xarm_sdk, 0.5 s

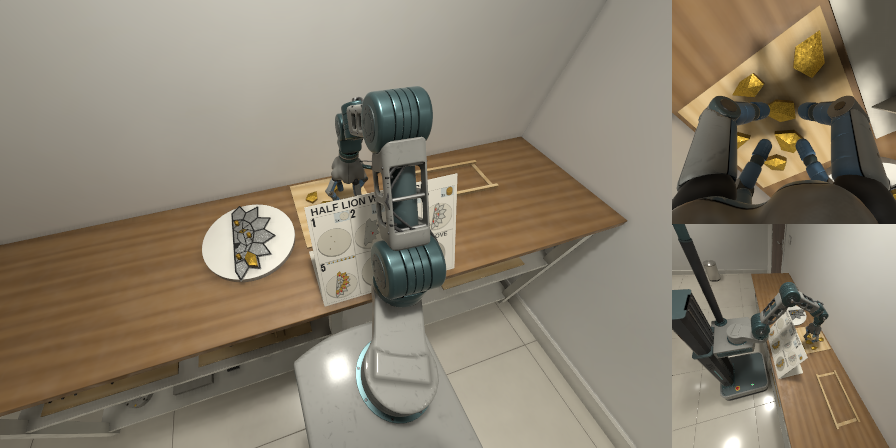R 613 -89 84, 0 1 -100, -22 98 1, 57, tips 0 -39 157, 38 0 157, 0 37 157, -38 0 157. Base. Camera 12 140 741, 59 -19 -79, -30 -95 0
arm.set_servo_cartesian([612.6, -88.8, 83.8, 179.7, 0.0, -167.3])
arm.set_gripper_position(303)
arm.move_thumb(0.0, -38.6, 157.5)
arm.move_index(38.0, 0.0, 156.9)
arm.move_middle(0.0, 37.5, 156.9)
arm.move_ring(-38.5, 0.0, 157.2)
base.move(0.0, 0.0, 0.0)

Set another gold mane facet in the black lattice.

arm.set_servo_cartesian([614.3, -91.7, 76.3, 180.0, 0.2, -167.3])
arm.set_gripper_position(304)
arm.move_thumb(0.0, -38.8, 157.3)
arm.move_index(37.7, 0.0, 156.8)
arm.move_middle(0.0, 37.4, 156.9)
arm.move_ring(-37.9, 0.0, 157.1)
